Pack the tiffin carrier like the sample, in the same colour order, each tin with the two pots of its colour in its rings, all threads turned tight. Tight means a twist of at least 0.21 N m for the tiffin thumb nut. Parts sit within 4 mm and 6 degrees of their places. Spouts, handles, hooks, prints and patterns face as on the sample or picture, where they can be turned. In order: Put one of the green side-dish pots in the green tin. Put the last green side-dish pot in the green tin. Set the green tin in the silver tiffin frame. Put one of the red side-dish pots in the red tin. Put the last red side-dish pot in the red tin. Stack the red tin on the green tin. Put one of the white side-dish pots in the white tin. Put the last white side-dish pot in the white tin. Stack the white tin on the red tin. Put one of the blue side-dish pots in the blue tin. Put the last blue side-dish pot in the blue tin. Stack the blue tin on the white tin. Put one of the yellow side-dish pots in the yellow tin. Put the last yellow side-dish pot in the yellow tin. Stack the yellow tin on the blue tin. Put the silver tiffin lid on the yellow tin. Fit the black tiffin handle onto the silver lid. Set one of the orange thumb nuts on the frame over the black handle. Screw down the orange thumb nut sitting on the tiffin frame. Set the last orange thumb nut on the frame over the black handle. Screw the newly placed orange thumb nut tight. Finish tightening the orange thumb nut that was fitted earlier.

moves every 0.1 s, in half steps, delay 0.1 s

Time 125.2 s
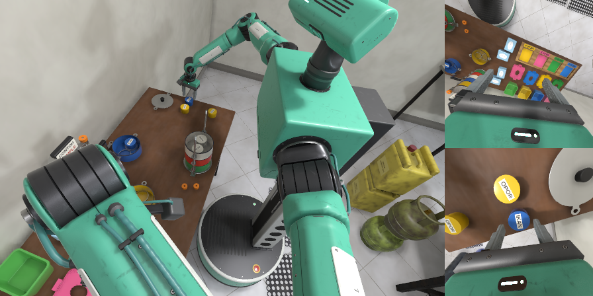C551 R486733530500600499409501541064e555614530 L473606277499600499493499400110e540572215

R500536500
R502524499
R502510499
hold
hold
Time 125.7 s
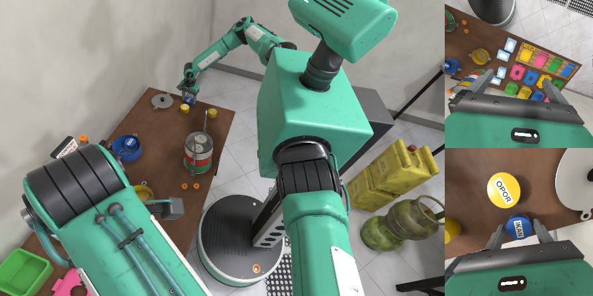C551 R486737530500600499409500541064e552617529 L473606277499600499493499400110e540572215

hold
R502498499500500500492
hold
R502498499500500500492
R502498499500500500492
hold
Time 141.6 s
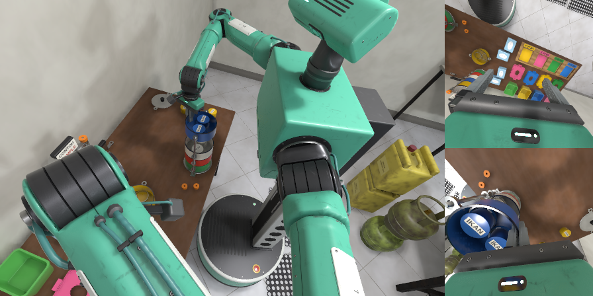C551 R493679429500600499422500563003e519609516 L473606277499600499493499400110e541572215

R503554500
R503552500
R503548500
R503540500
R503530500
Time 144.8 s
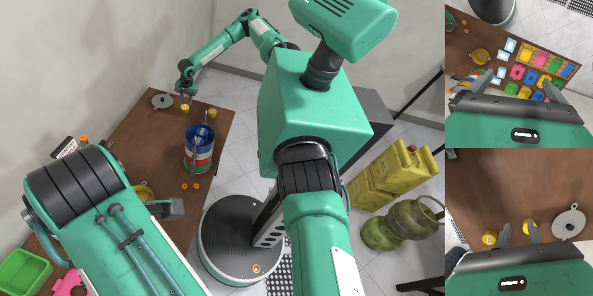C551 R483716501500600500402500517036e554609530 L473606277499600499493499400110e540572215

R493546566501488502500
R494534546501492502500
R497522531
R499508514
R501502504
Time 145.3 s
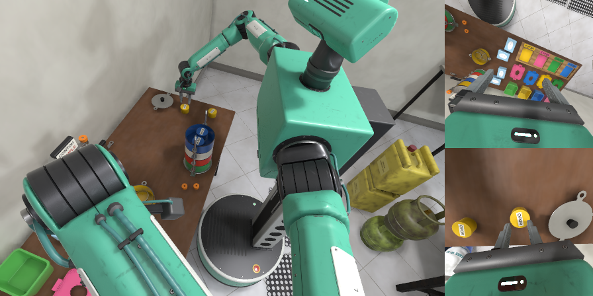C551 R481725513500600500401500511036e551611530 L473606277499600499493499400110e540572215

hold
hold
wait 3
R502496499
hold
R502498499
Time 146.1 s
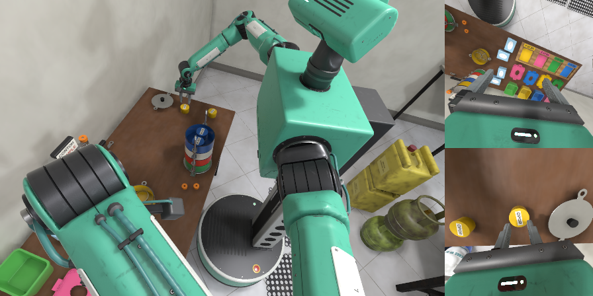C551 R481725512500600500401500511036e551611530 L473606277499600499493499400110e540572215

hold
R502498499
R502498499500500500528
hold
R502502499
R502504499
R502506499
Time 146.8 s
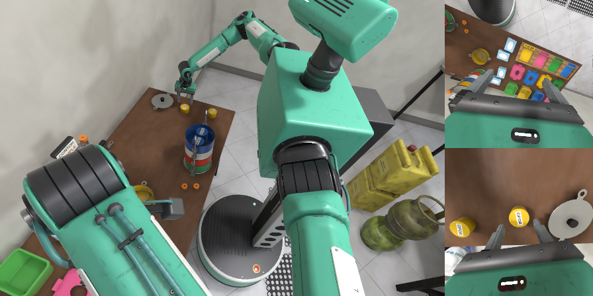C551 R481725512500600500401500511064e551612530 L473606277499600499493499400110e540572215

R502520499
R500534497
R500542497499498498500
R502542499
R500534500500500500500
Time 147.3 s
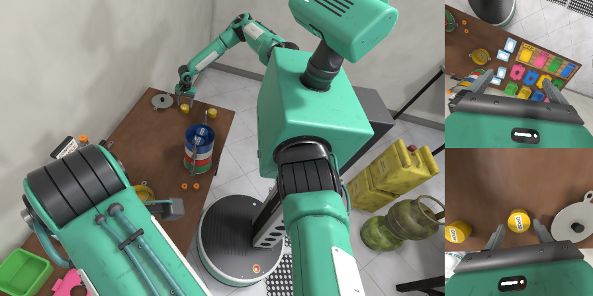C551 R481733512501600499401501511064e546616528 L473606277499600499493499400110e540572215

R502524499
R502510499
R503502500
hold
hold
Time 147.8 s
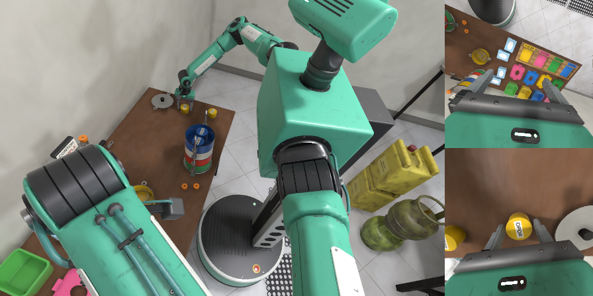C551 R481738512501600499401501511064e545617527 L473606277499600499493499400110e540572215

R503498500500500500492
hold
R502498499500500500492
hold
R502498499500500500492
hold
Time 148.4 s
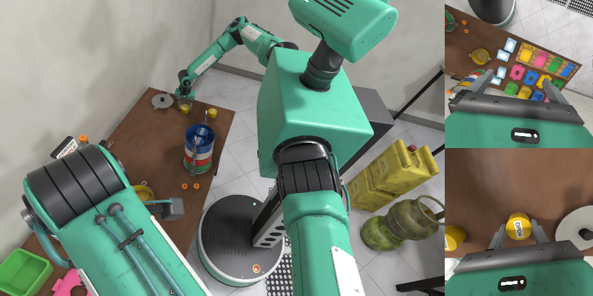C551 R481738512501600499401501511053e545617527 L473606277499600499493499400110e540572215

R500484500
R500460500
R499438483
R491424452
R483432418e486482499
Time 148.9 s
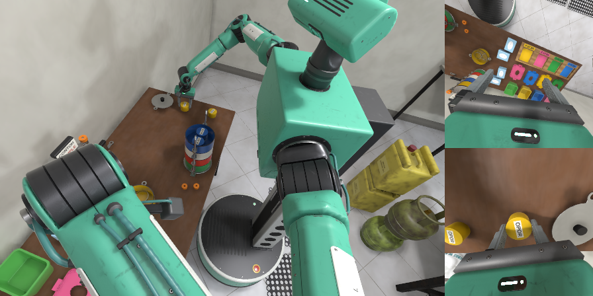C551 R480729510501600499401501511053e549613529 L473606277499600499493498400110e540572215

R474452388e460494489
R470472371e439506480
R468482365
R468488362
R470490361
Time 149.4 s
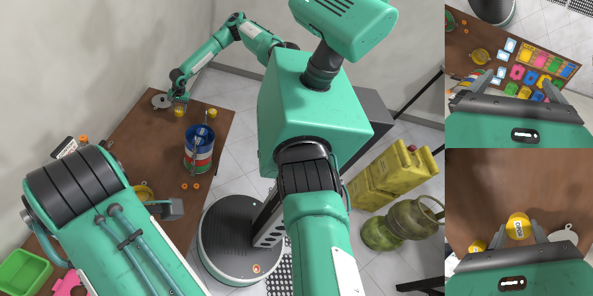C551 R473719479501600500401501511053e534615523 L473606277499600499493499400110e540572215

R470490361e412524451
R470490361e406520441
R468488362e407524432
R468488362498498501500e407522424
R470490361
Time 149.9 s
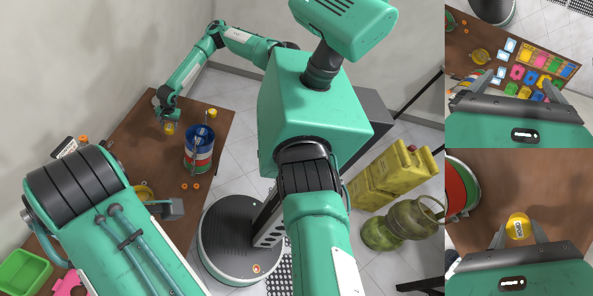C551 R464717443501600500401501511053e511621508 L473606277499600499493499400110e540572215

R468490362
R471490363
R469490364
R468490362
R469490364
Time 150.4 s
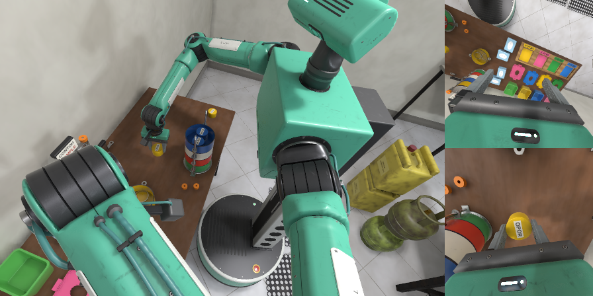C551 R456715406501600500401501510053e491627482 L473606277499600499493499400110e541572215

R471492365e444512377
R472496370
R473502384
R479512403
R486520431
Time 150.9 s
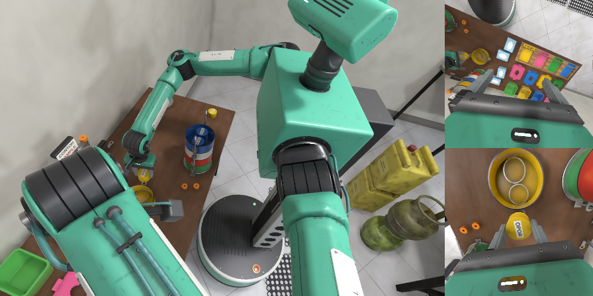C551 R447716370501600500401501510053e481631452 L473606276499600499493499400110e541572215

R492526460
R497522484
R500510497
hold
hold
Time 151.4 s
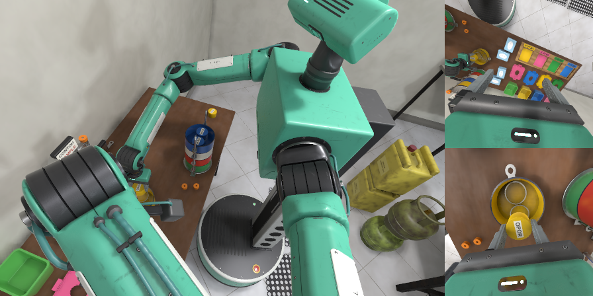C551 R446720364500600499401500510053e481634445 L473606277499600499493499400110e540572215

hold
hold
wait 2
R504498505
hold
hold
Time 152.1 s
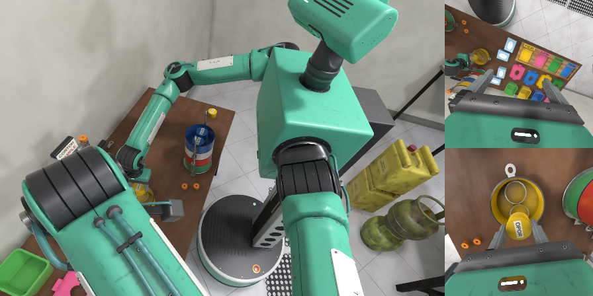C551 R446720365500600499401500510053e481634446 L473606277499600499493499400110e541572215

R501498502
hold
R501500502
R501516502503500500500
R500536503
R500548503
R498550501
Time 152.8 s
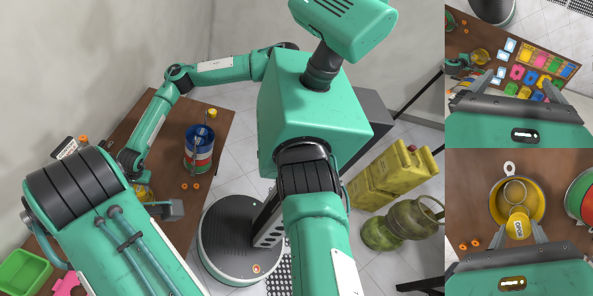C551 R446727365500600501401500510053e482637443 L473606277499600499493499400110e540572215

R501542502
R501530502
R504522502
R503518500
R501510502
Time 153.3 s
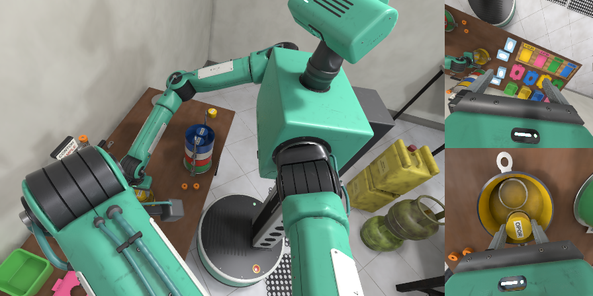C551 R446735365500600501401500510053e484642440 L473606277499600499493499400110e541572215

hold
hold
R503498503500498500511
R503494503
R501476502500500500500
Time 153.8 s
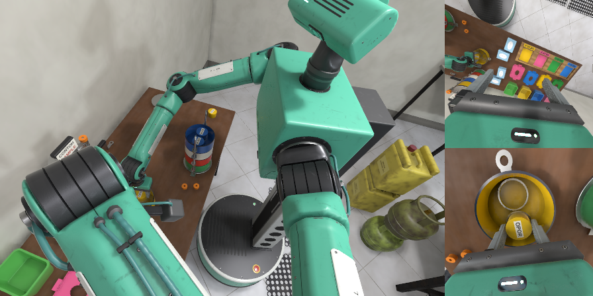C551 R445736365500600501400500509064e484642440 L473606277499600499493499400110e541572215

R501450502
R504420507
R508402519
R516400547
R525410573499502498500
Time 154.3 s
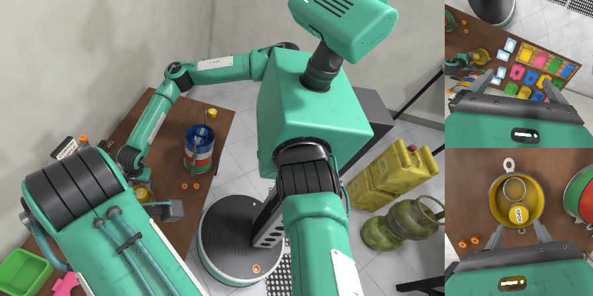C551 R447716369500600501400500510064e481631450 L473606276499600499493499400110e540572215

R531430599499504498500
R537450615500506500500
R540468626502508499500
R541478630502508499500
R542486632499508498500
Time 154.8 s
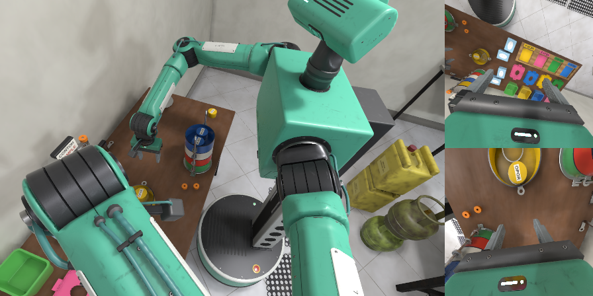C551 R456704402500600500401500516064e489622481 L473606277499600499493499400110e541572215

R542488632499510498500e568474610
R541486633500510500500
R541484633502510499500
R542486632502510499500
R542486632500512500500
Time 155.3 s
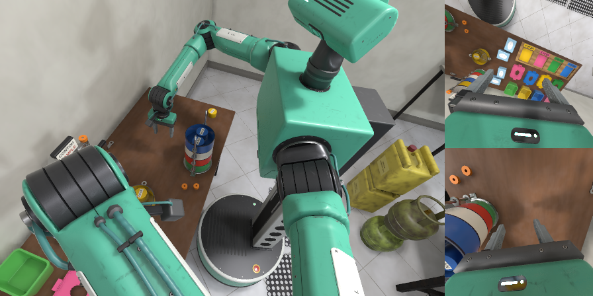C551 R467700436500600500403500525064e510615508 L473606277499600499493499400110e541572215

R542486632500512500500
R542486632502512499500e603470567
R544490630502510499500e607472559
R547494628500510500500e610472551
R556502623500510500500
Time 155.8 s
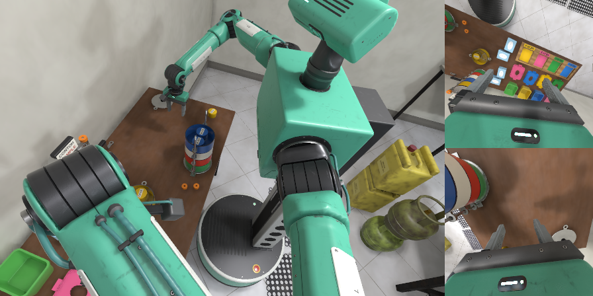C551 R478698470500600500406500534064e539608526 L473606277499600499493499400110e541572215

R565512618500512500500
R577526610502512499500
R582536601501510502500
R592548588501508502500
R597558575500508500500
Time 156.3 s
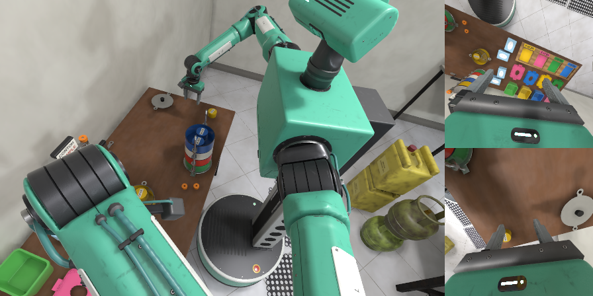C551 R497705495500600500409500542064e568604533 L473606277499600499493499400110e540572215

R598564561500508500500
R594566549500508500500
R583560537502506499500
R567550527
R549536519500502500500
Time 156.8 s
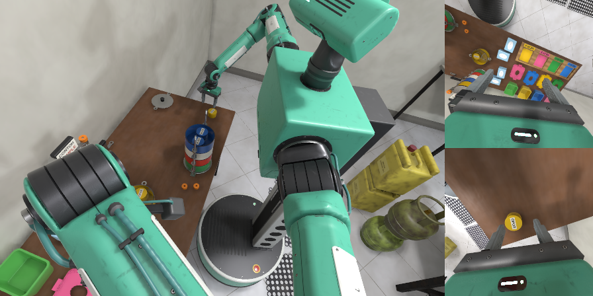C551 R519721507500600500412500547064e580601533 L473606277499600499493499400110e540572215

R533524511
R516512507
hold
R502498499
hold
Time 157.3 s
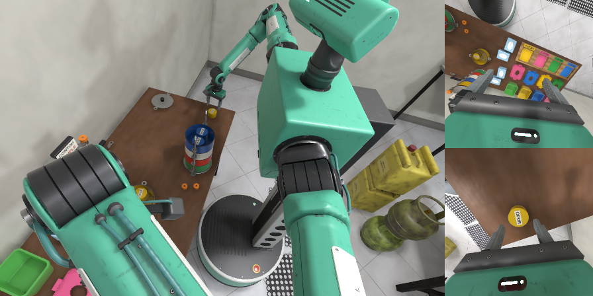C551 R523725509500600500412500548064e581601533 L473606277499600499493499400110e540572215

hold
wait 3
R500500497
hold
hold
hold
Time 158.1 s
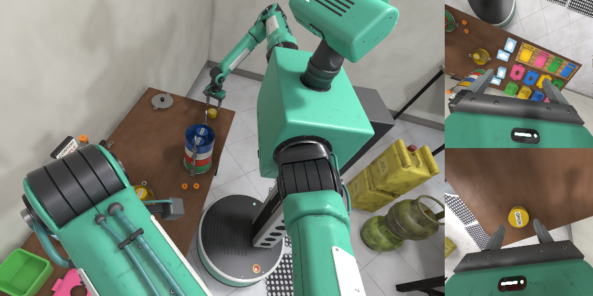C551 R523725509500600500412500548064e580601533 L473606277499600499493499400110e540572215

R502516499500502500500
R502536496
R500548494
R500548497
R499536498
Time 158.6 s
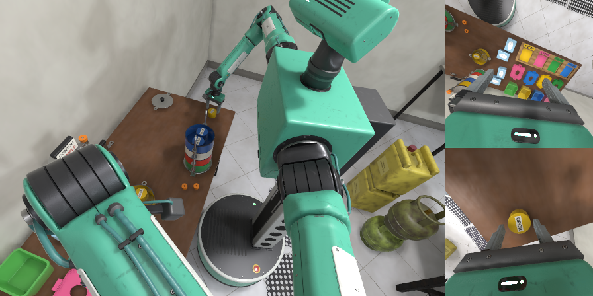C551 R523735508500600500413500548064e574606533 L473606277499600499493499400110e540572215

R502524499
R502512499
hold
R503498500
hold
hold
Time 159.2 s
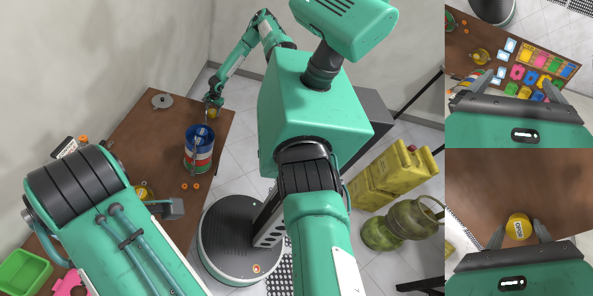C551 R523737508500600500413500548064e571607533 L473606277499600499493499400110e540572215

R502498499
R502498499500500500492
hold
hold
R502498499500500500492
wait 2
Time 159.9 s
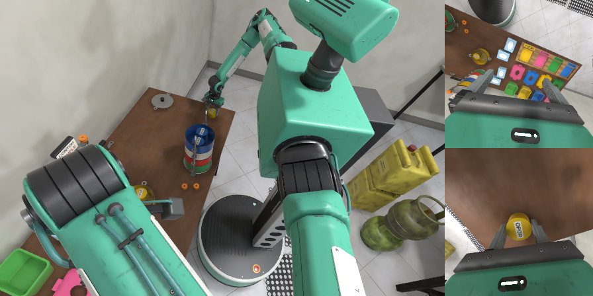C551 R523737508501600500413501548053e571607533 L473606277499600499493499400110e540572215

R503486500
R503464500500500500492
R494436492
R481414477
R461412457
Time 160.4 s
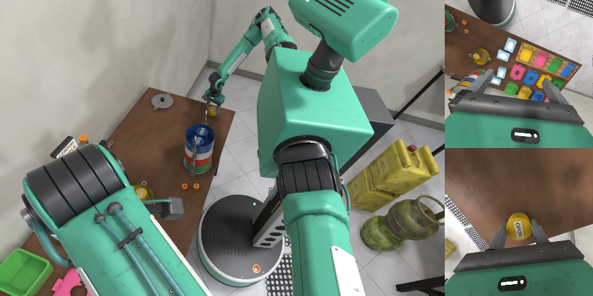C551 R522728507500600500413501548053e578603533 L473606277499600499493498400110e540572215

R440426435500496500500
R424444418500494500500
R414458410500494500500e415526498
R410466405500494500500e397526492
R409468404500492500500e386522486
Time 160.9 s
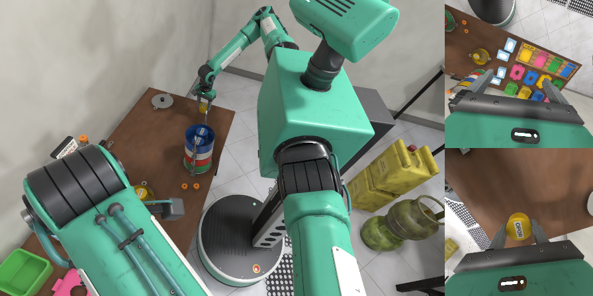C551 R501712485501600500411500545053e563606532 L473606277499600499493498400110e540572215

R412470401498490501500e384522477
R411470403500490503500e383520470
R414472400498492501500e381518461
R414476397500490500500
R420482392500490500500
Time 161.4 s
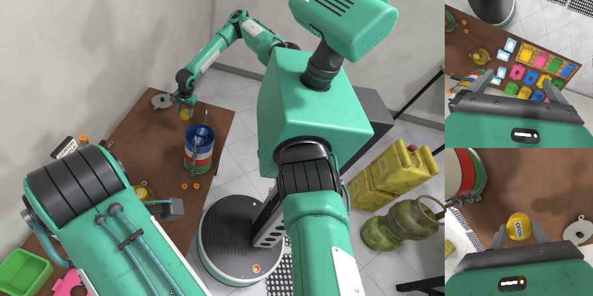C551 R480705462501600500407501538053e533611523 L473606277499600499493499400110e540572215

R426486387500490503500
R434492383498490501500
R440498378498488501500e393518415
R449504376500488500500e398520406
R454510374501488502500e407522401
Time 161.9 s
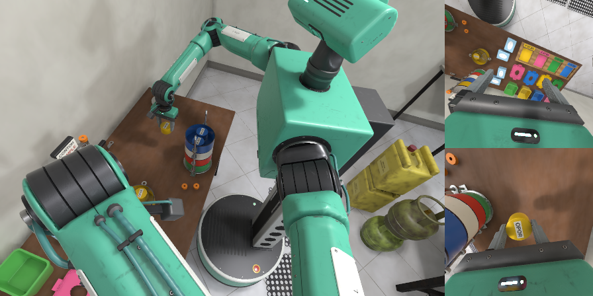C551 R460704428501600500404500527053e504617503 L473606277499600499493499400110e541572215

R463516372498490501500e417530395
R470520371498490501500e427532391
R476524372498490501500e437530391
R480526370500490503500
R480528370500492503500
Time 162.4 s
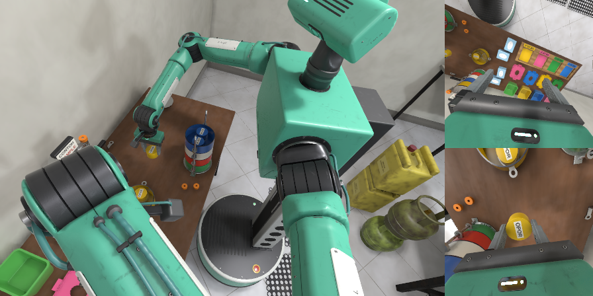C551 R452710397500600500402500519053e486624474 L473606277499600499493499400110e541572215

R480526370498492501500
R480526373498492501500
R481526378498492501500
R483524389498494501500
R485520408500496500500
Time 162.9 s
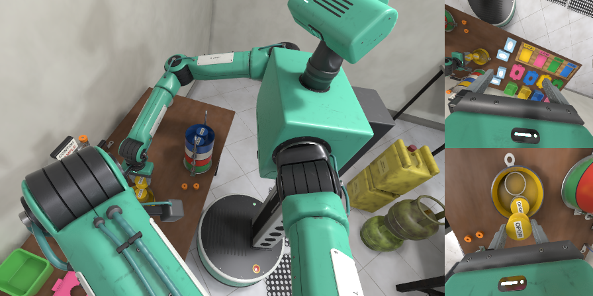C551 R447718361500600500401500512053e480632442 L473606277499600499493499400110e541572215

R486514431
R491508452500498503500
R497504474
R499500490
hold
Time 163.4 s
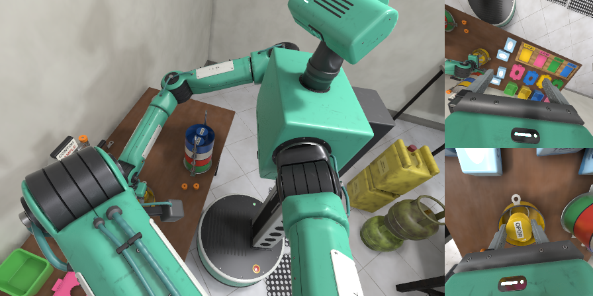C551 R444721349500600500400500510053e480634429 L473606277499600499493499400110e540572215

hold
hold
hold
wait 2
R502496506
hold
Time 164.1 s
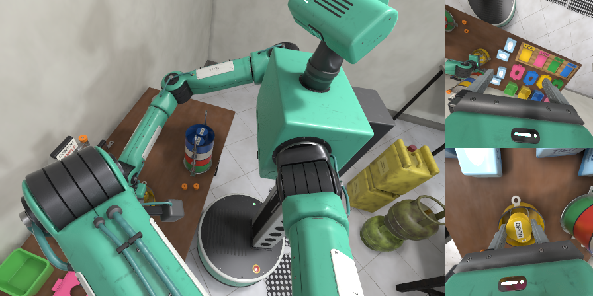C551 R444721349499600500400499510053e480634429 L473606277499600499493499400110e540572215

hold
hold
R501516502500500497500
R500536503
R500550503
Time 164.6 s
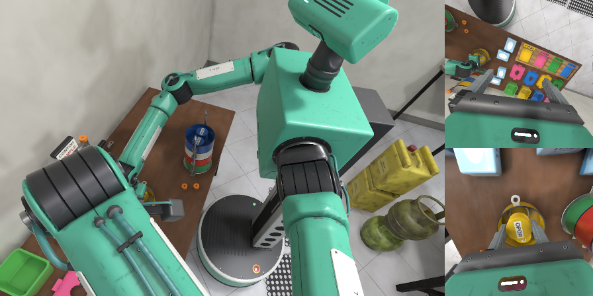C551 R444724349501600500401501510053e481636428 L473606277499600499493499400110e540572215

R501552502
R503542503
R503530503
R501520502
R503516500
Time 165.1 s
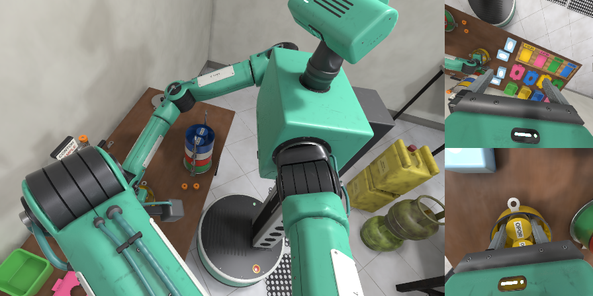C551 R444735349501600500401501510053e484642424 L473606277499600499493499400110e540572215

R503510500
hold
hold
R503498503499500498511
R503494503
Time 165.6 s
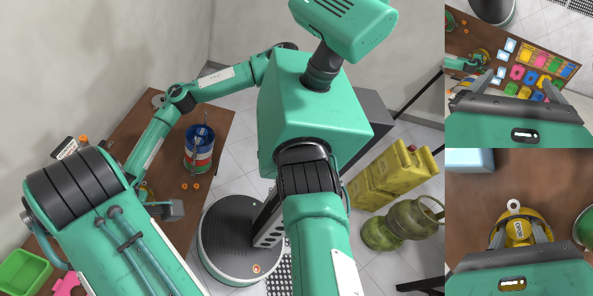C551 R444736349501600500400501510063e484643424 L473606277499600499493499400110e540572215

R501476502500500500500
R501454502
R501428502
R497412503500496500500
R475416508500480500500
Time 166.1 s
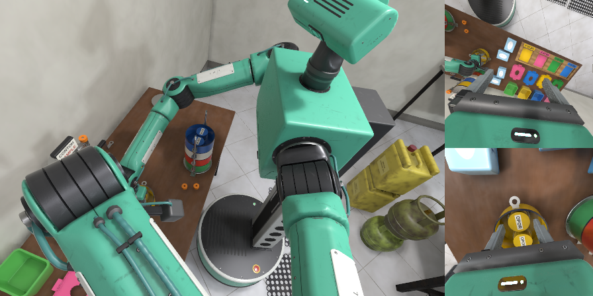C551 R443723349501600500400501509064e481636428 L473606277499600499493499400110e540572215

R455438512500462500500
R445480515501452502500
R449520514500452503500
R464534510498464501500
R478526508500478500500
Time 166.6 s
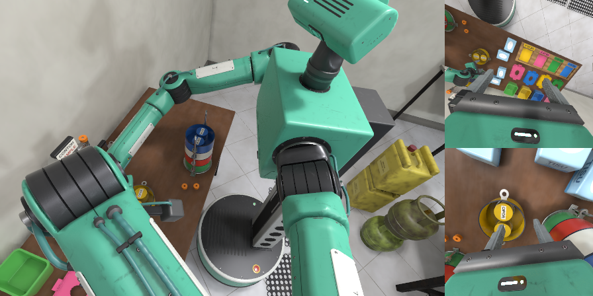C551 R430720352501600500404500471064e480633425 L473606277499600499493499400110e540572215

R491512505
hold
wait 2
R501498502
hold
hold
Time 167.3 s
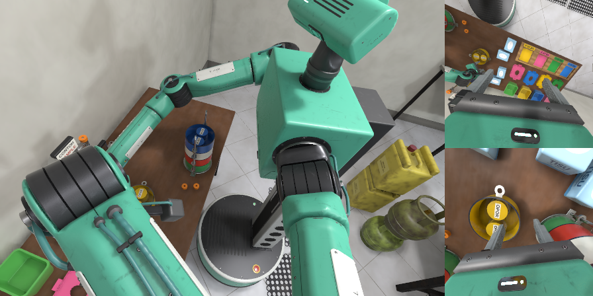C551 R429722352500600500405500469064e480634423 L473606277499600499493499400110e540572215

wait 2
R503522500498498501460
R502546499498498501460
R502562499500500500463
R502562499500500500500
R501550502
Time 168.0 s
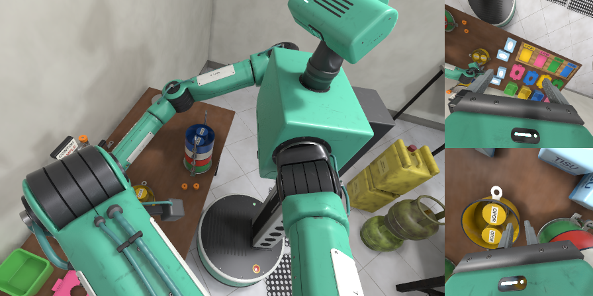C551 R429734352501600500405501468021e484640417 L473606277499600499493499400110e540572215

R503532503
R503514503
hold
hold
hold
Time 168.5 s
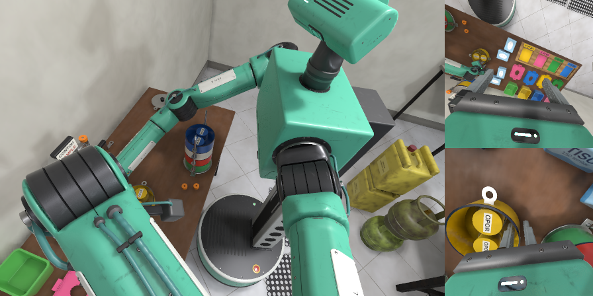C551 R429738352500600500405500468021e486643415 L473606277499600499493499400110e540572215

R503498503500500500492
hold
R504498502500500500495
hold
R504496502500500500497
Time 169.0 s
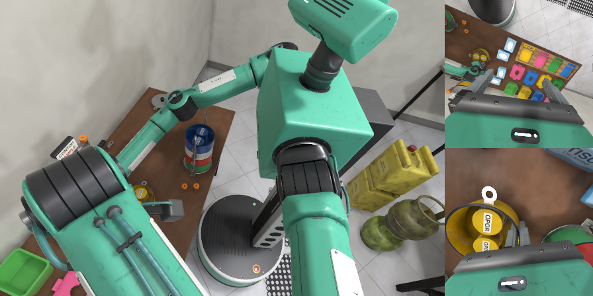C551 R429738352500600500405500468003e486643415 L473606277499600499493499400110e540572215

hold
R501496502
hold
R501486502
R503464503
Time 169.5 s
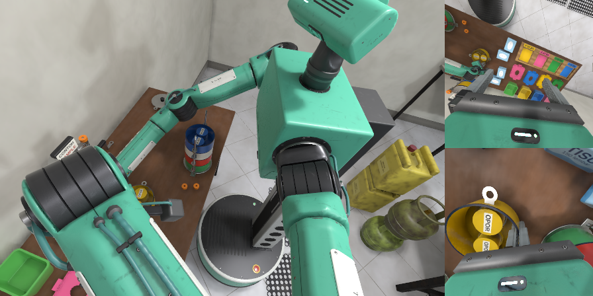C551 R429738352500600500405500468003e485643415 L473606277499600499493499400110e540572215

R503442503
R504424502
R504416502
R504414502
R503416500
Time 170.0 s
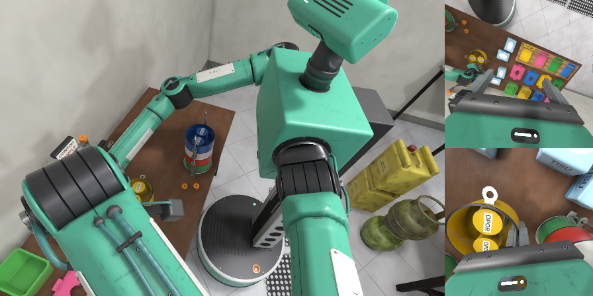C551 R429718352500600500405500468003e480633424 L473606277499600499493499400110e541572215

R503418503
R504418502
R504418502
R507416505
R511418509
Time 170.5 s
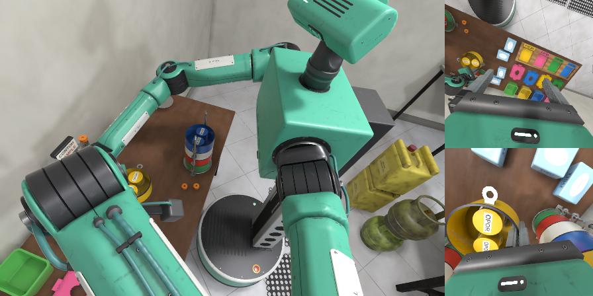C551 R429699352500600500405500468003e476621430 L473606277499600499493499400110e541572215

R517418517
R522418523499502498500
R531420534
R542420543502504499500
R555422556502504499500
